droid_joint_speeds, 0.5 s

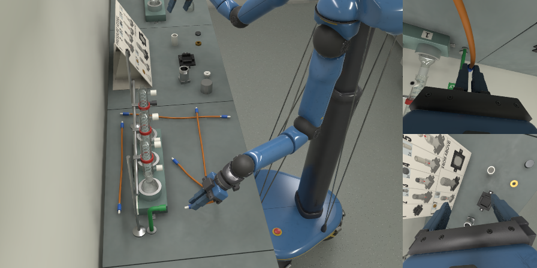R joints 52 36 83 13 -101 -170, 491 -666 1083, 37 -10 -93, -80 -54 -25, 94. L joints 32 -3 101 21 -55 -29, 532 421 935, 74 11 -66, -15 99 0, 13. Torso joints 772. Base. Camera 643 1377 2213, -10 -71 -70, -99 12 1

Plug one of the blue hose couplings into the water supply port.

[0.00, 0.00, 0.00, 0.00, 0.00, 0.00, 0.00, -0.01, 0.18, -0.19, 0.19, -0.08, -0.27, 1.00, 0.000, 0.000, 0.000, 0.000]
